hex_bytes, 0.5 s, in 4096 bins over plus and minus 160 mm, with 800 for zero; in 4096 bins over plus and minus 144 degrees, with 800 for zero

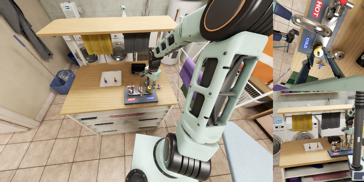R 106 556 459, 0 100 0, -66 0 75, 34. Camera 645, 0 80 60, 100 0 0

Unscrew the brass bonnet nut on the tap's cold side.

7FF8027E37FF7FF5D2FFF
